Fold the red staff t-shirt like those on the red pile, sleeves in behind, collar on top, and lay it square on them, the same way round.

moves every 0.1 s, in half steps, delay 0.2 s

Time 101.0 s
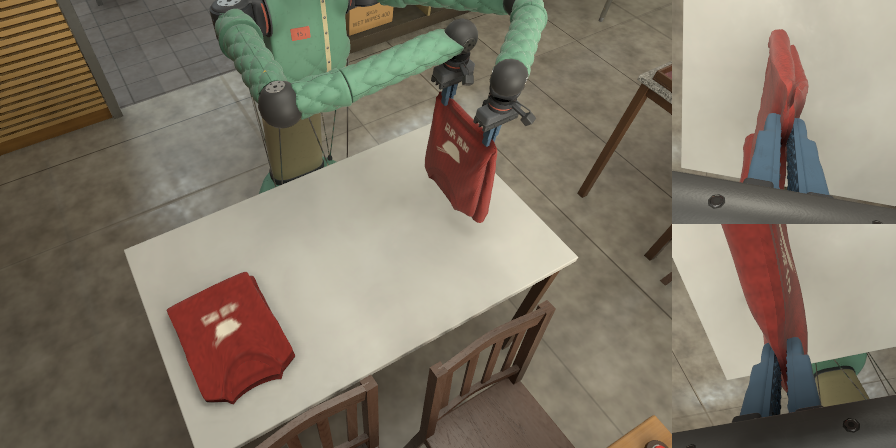C554 R578750546500600500412500453007e460712506 L601750504500600500412501452007e638711624

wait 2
B500499500
B500494500
B500487500
B501480500
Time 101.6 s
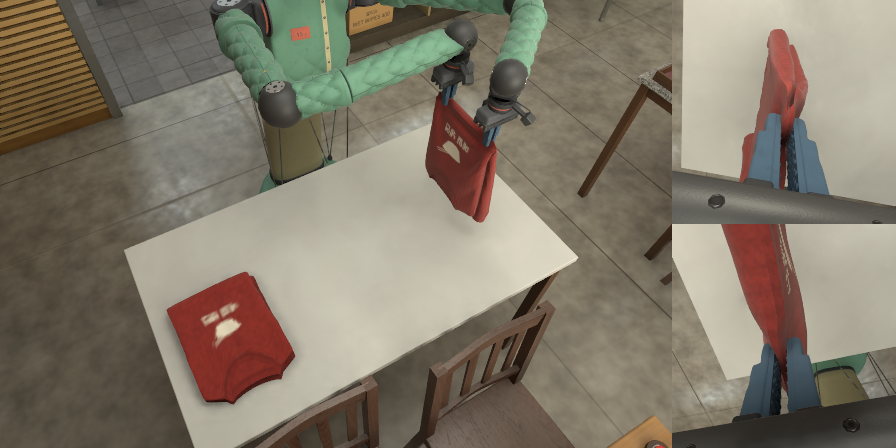C554 R578750546500600500412500453007e459712506 L601750504500600500412501452007e638711624

B501473500
B501467500
B501460499
B501455499
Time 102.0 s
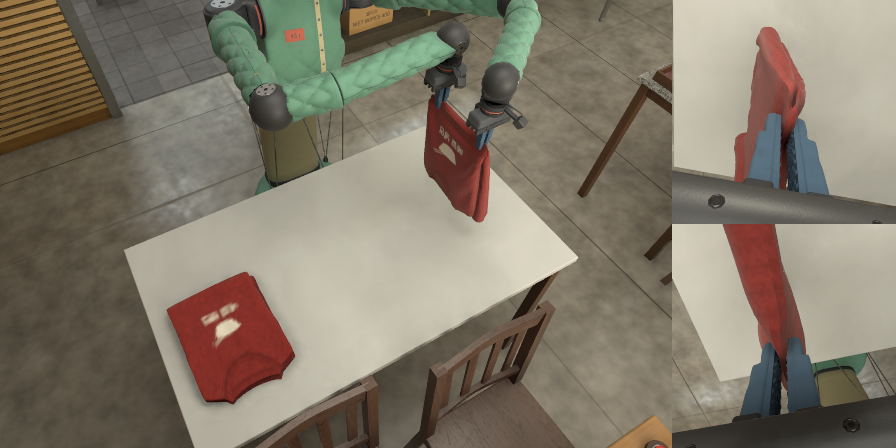C554 R571750542500600500412500453007e451712502 L594750500500600500412501452007e630711619

B501449499
B502443499
B502439499
B502436499
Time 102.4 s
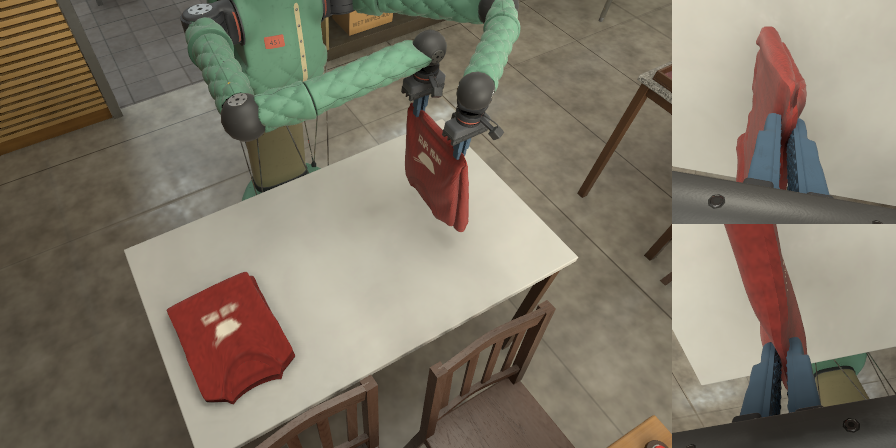C554 R554750533500600500412500453007e435712493 L577750491500600500412501452007e614711610

B502433499
B502429499
B502430499
B502428499
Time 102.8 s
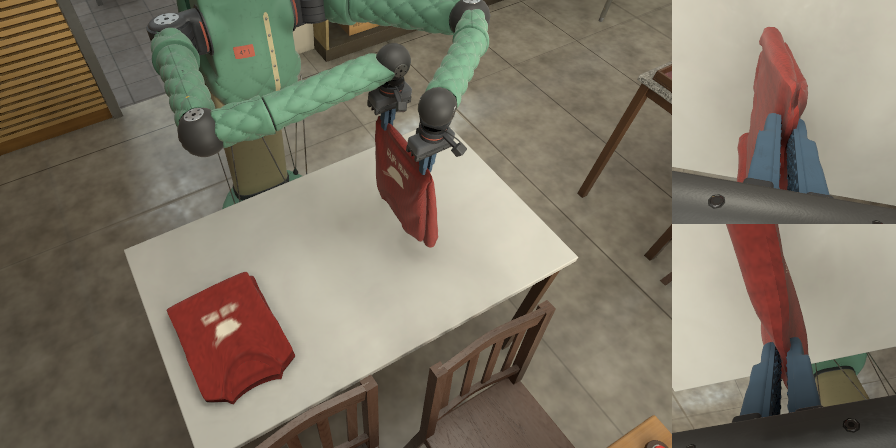C554 R526750517500600500412500453007e403712476 L549750475501600501412501452007e583711593

B502428499
B502428499
B502429499
B502433499
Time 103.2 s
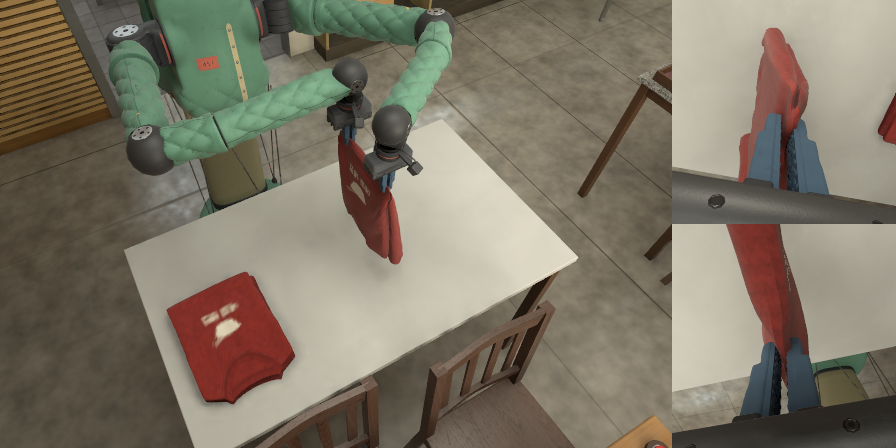C554 R498750502500600500412500453007e376712461 L521750460500600500412501453007e555711578

B501435498
B501437499
B502442499
B502448499
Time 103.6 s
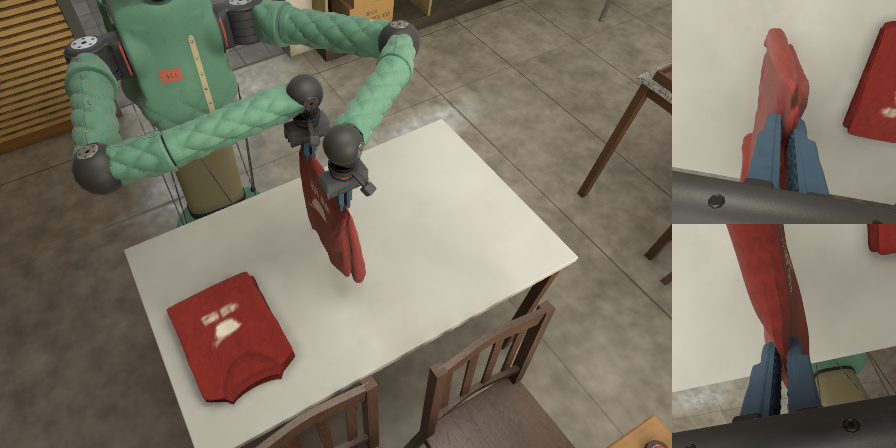C554 R475750490500600500411500453007e357712451 L498750448500600500412501453007e536711568

B501452499
B501458500
B501465500
B501470499
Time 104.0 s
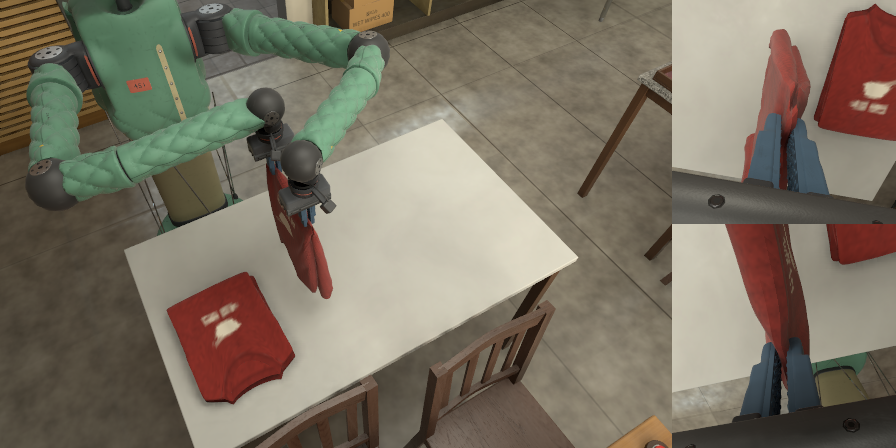C554 R454750478500600500411500454007e336712440 L477750436501600500412501453007e515711556

B501477500
B500485500
B500491500
hold
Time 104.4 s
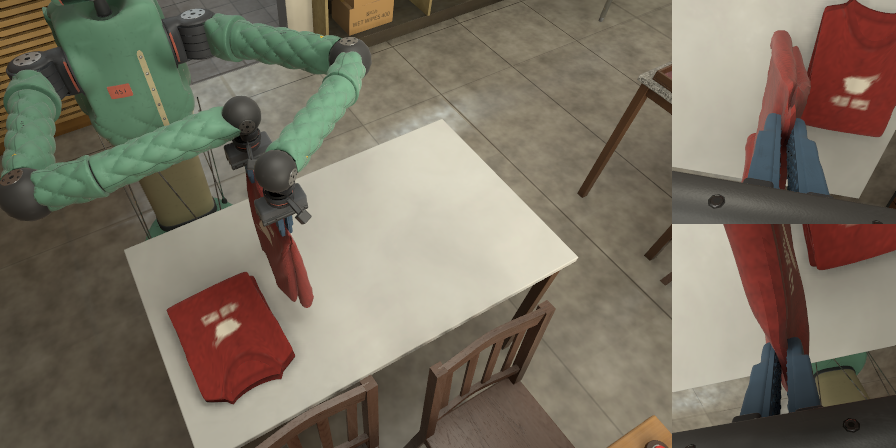C554 R442750472500600500411500454007e323712434 L464750430501600500412501453007e503711549

hold
hold
hold
hold
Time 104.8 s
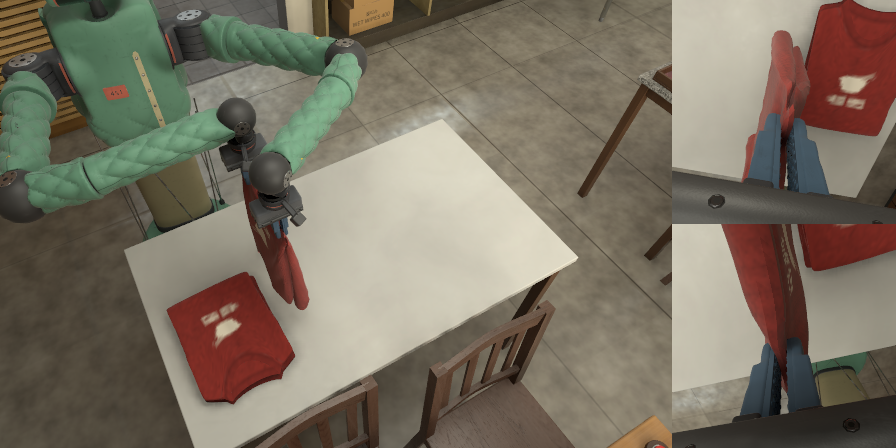C554 R441750471500600500411500454007e322712433 L463750429500600500412501453007e502711549

L494496500
hold
hold
hold
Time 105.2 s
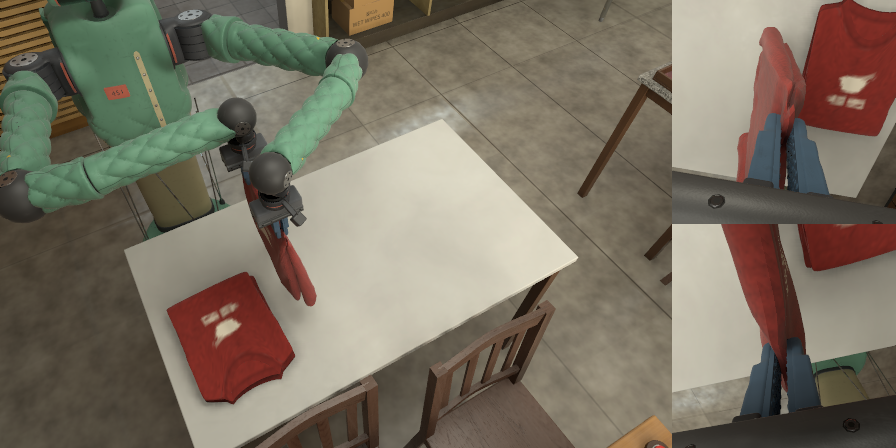C554 R440750471500600500411500454007e321712433 L463750429501600500412501453007e502711549

hold
hold
hold
hold
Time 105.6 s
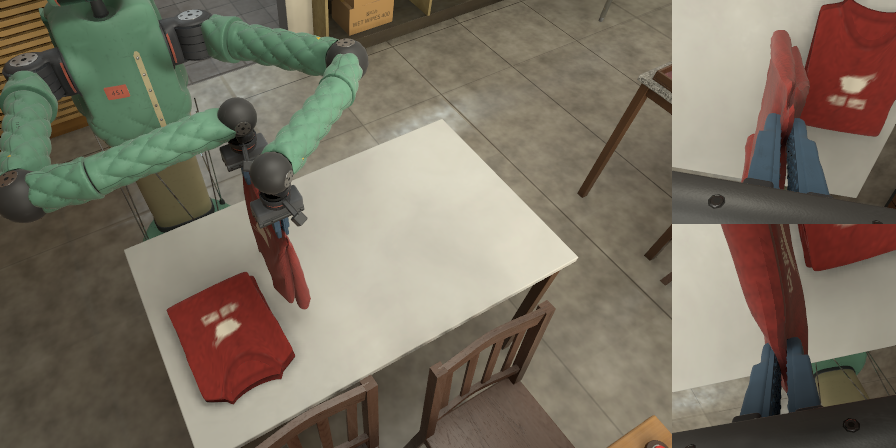C554 R441750471500600500411500454007e322712433 L463751429500600500412501453007e502711549

hold
hold
hold
hold
